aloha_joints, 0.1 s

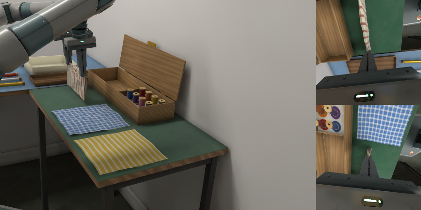R joints 118 -6 -111 91 -66 68 -1, 524 156 902, 9 0 -100, -100 1 -9, 2. L joints 94 63 -81 119 93 -97 -34, 526 350 903, 8 0 -100, -100 1 -8, 2. Torso joints 568. Base. Camera -29 -1290 1382, 52 77 -37, 84 -53 8
[1.632, 1.102, -1.414, 2.082, 1.625, -1.694, -0.597, 0.02, 2.064, -0.112, -1.939, 1.589, -1.144, 1.183, -0.023, 0.01, 0.568, 0.000, 0.000, 0.000]

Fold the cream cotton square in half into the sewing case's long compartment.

[1.625, 1.070, -1.405, 2.044, 1.555, -1.657, -0.610, 0.02, 2.071, -0.106, -1.964, 1.561, -1.202, 1.170, -0.038, 0.02, 0.568, 0.000, 0.000, 0.000]
